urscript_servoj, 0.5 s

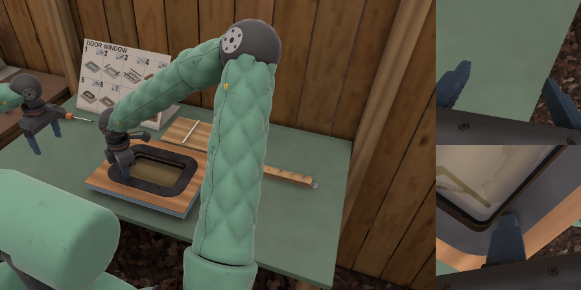R joints 137 6 -129 115 -49 50 124, 583 109 70, 0 0 -100, -74 -67 0, 0. L joints 111 70 -100 118 -79 96 -55, 641 395 122, 0 0 -100, -98 22 0, 88. Torso joints 491. Base. Camera -175 -299 870, 76 11 -64, 14 -99 1
servoj([2.3935, 0.1125, -2.2505, 2.0079, -0.8599, 0.8773, 2.1686]) # right
rq_move(255) # right
servoj([1.9447, 1.2182, -1.7380, 2.0568, -1.3731, 1.6748, -0.9543]) # left
rq_move(51) # left
set_torso([0.491])
set_base([0.000, 0.000, 0.0000])

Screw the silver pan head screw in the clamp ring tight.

servoj([2.4691, 0.0514, -2.3247, 2.0093, -0.7392, 0.8040, 2.5444]) # right
servoj([1.9478, 1.2163, -1.7362, 2.0589, -1.3711, 1.6780, -0.9502]) # left
set_torso([0.489])
set_base([0.000, 0.000, 0.0001])
